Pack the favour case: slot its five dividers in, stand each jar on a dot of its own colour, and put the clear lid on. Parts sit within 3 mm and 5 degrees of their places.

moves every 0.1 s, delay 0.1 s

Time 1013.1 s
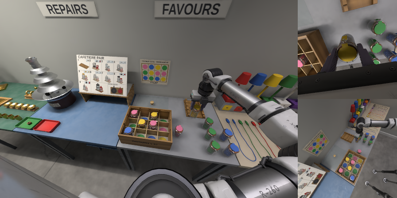C542 R567615355500600500598500481049e589560267

R462498478500519501500
R462499477500519501500
R462500477500519501500
R462500478499520500500
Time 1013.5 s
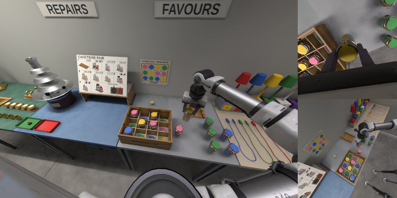C542 R552614346499600500590501456049e589556263

R462500478500520500500
R462500478500520500500
R462500478500519501500
R462500478499519501500
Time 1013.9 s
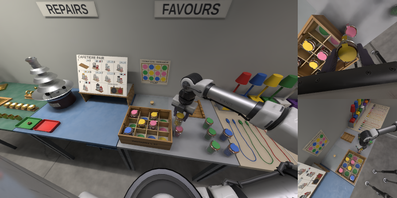C542 R537614337500600500574500433049e588551262

R462502478499517500500e497495506
R464504478500513500500e500509510
R470505482500508500500e502513511
R478505487e500505509
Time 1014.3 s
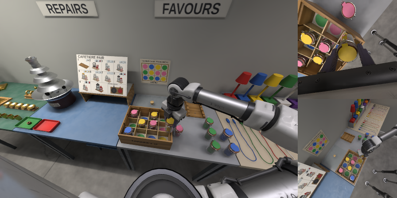C542 R522615328500600500560500420049e587551265

R488504493
hold
hold
hold
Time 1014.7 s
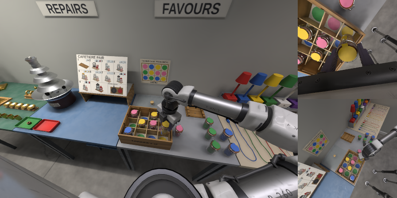C542 R519616327500600499560500420049e587551266

R500510500
R500521500500500501500
R500534500
R500540501
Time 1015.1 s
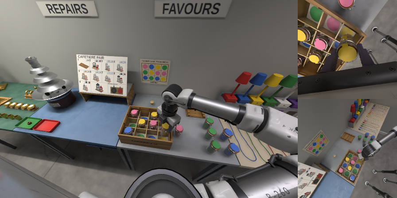C542 R519624327499600499560500420049e588554267

R500542500
R500540500
R501532500
R500523500
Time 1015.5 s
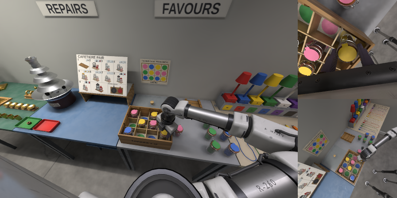C542 R519640327499600499560500420049e588561271

R500515500
R500511500500500499510
R500506500500500500505
hold
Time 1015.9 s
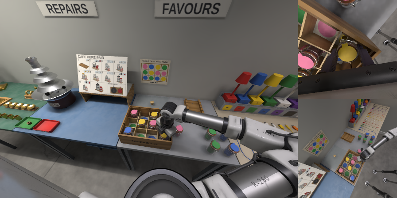C542 R519644327499600499560500420054e589563272

hold
hold
hold
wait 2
R500489500e500499498
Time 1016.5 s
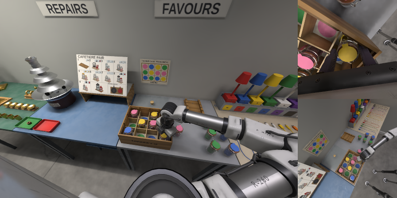C542 R519645327499600499560500420054e589564272

R501477500e500491494
R504464499500499500500e499483488
R510459498500496500503e500480481
R526468495500490500500e504488466
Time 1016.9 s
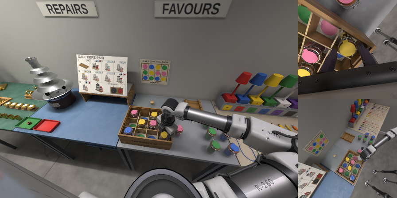C542 R520634326499600499561500420054e589558267

R543482492500485500504e507500454
R554496489500482500500e507510448
R557501489500480500500e505513449
R557504488500480499500e502513453
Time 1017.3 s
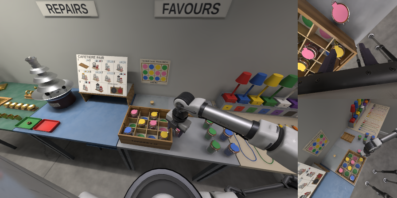C542 R537628323499600500576501435058e591561248

R557504488500480499504
R557504489500480500500
R557504489500479500500
R556504489500479500500
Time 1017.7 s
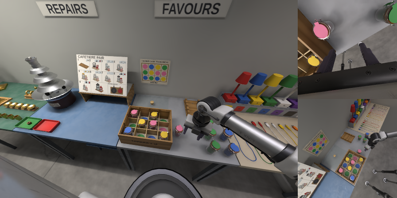C542 R560630319498600500591501458062e591565232

R555505489500480499500
R553507490500484499500
R547509491500488499503
R537510493500493500500
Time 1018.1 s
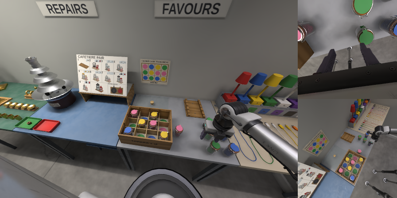C542 R582632315499600500598501481062e589569224

R526510494500496500500
R514506497
R505502499
hold
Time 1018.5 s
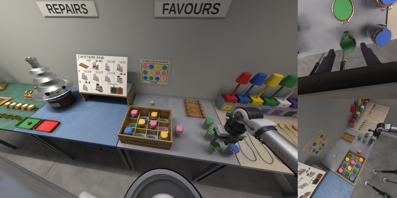C542 R591635313498600500599502487065e589570222

hold
hold
hold
R499507500500501499500
R499514500
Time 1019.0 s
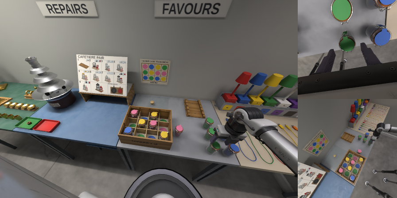C542 R591636313499600500599501486065e589570222

R499521500500501500500
R500523500
R500522500
R500516500
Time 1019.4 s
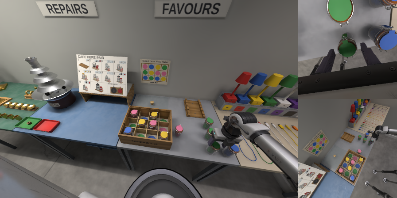C542 R591645313499600500599501485065e589575223

R500509500
hold
hold
R500500500500500500474
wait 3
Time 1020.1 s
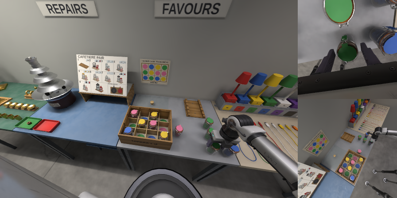C542 R591647313499600500599501485065e590576223

hold
hold
hold
hold
R500490500e500499501
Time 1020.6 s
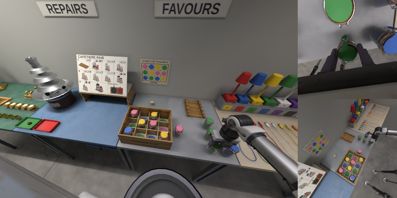C542 R591647313499600500599501485049e590576223

R500478500
R500463500
R499455500
R497447502500501500500
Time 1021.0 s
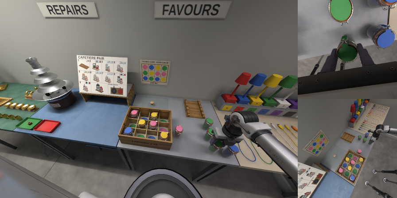C542 R591635313499600500599501485049e589571222

R491446503500502500500
R478453508500504500500
R463465512500507500500
R452481516500509500500
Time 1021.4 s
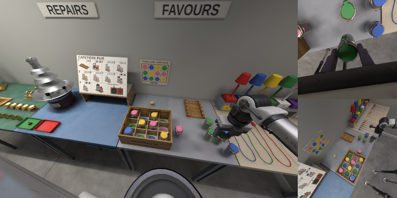C542 R583617316500600500598500480049e588561225

R447493518500510500500
R445499519500510501500
R445500518500511501500
R445500518500511500500
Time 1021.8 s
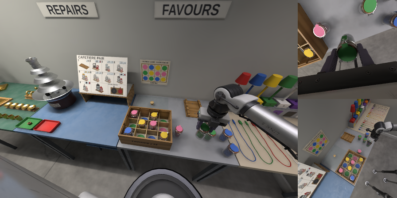C542 R561615323499600500594501466049e589555236

R444500518500511500500
R445500518500511500500
R445500518500511501500e495492546
R445500518500510501500e496506551
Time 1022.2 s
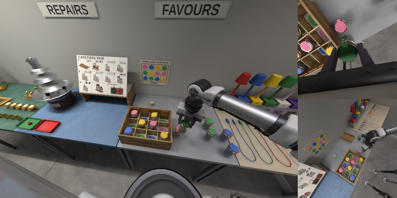C542 R539615330500600500588500452049e588549254

R444500518500510500500e494507554
R445500518500511500500
R445500518501511500500e484499555
R445500518501511501500e482506556
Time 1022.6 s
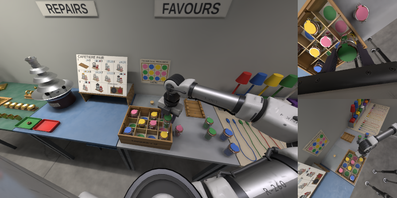C542 R517614337500600499580500440049e584549276

R445500518500511501500e477504556
R445500519500511500500e470494553
R445500518500510500500e466494550
R445499518501510500500e466507550
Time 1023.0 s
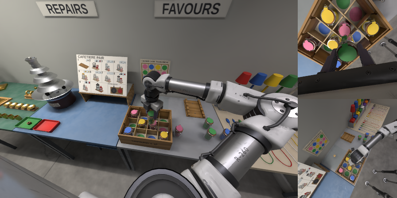C542 R495614344500600499570499429049e572549298

R446500518501510501500e464511548
R448502517500509501500e462506542
R454503515500507500500e463500534
R464504511500504500500
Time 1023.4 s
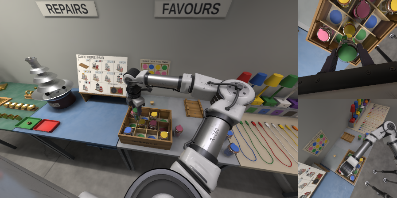C542 R474615351500600499561499421049e557551315

R474505508
R486504505
hold
hold
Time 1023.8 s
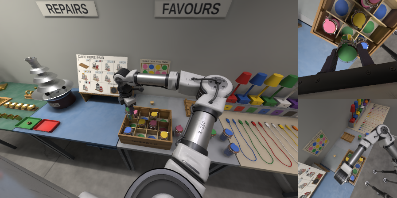C542 R467617353500600499560499420049e551552320

hold
hold
R500510499
R500521499
R500534499
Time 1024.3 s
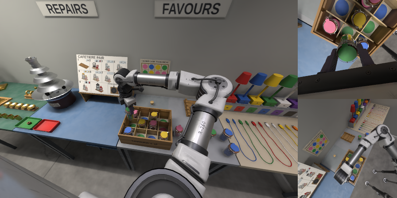C542 R467619353500600499560500420049e551554320

R500540500
R500543499
R500540500
R500532500
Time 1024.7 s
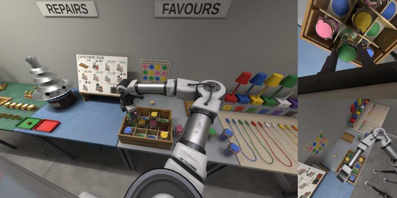C542 R467635352500600499560499420049e551561323

R500524500
R500515500
R500510500500500500510
R500506500500500500505
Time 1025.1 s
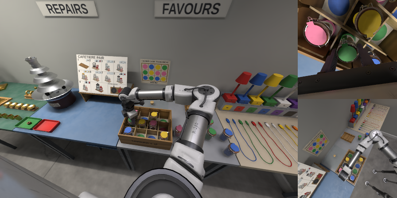C542 R467644352500600499560499420049e551565324

hold
hold
hold
hold
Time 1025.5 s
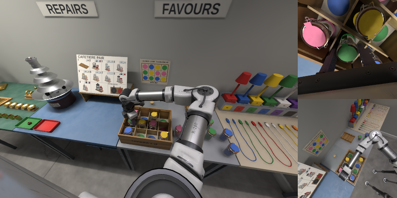C542 R467645352500600499560499420056e551565324

hold
hold
R500490500
R501478500
R503465499
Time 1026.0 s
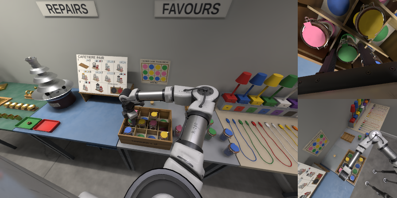C542 R467643352500600499560499420054e551563323

R508461498500499500500
R523467496500495500500
R539480493500492500500e532494473
R551493491500490500500e540501466
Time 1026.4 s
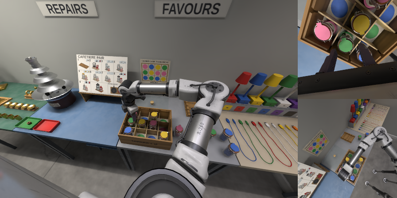C542 R473629351500600499563500423054e559557316

R554500491500489500503e539504463
R555503491500488499500e539506460
R554504490500488500500e535506458
R554504490500489500500e532504456
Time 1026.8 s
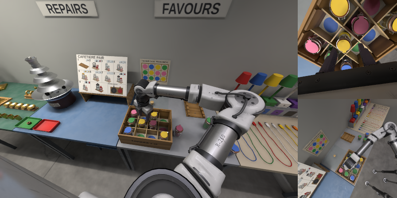C542 R494629348500600500575500433057e574559300

R555504490499489500500e529505455
R555503490499489499500e526507455
R555503490500488499500
R554504490500488500500
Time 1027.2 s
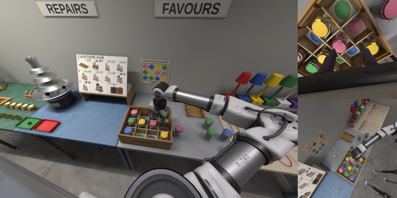C542 R516630344499600499584500446057e585561282

R553504490500489500500
R550507491500492500500
R544509492500494499500
R534510494
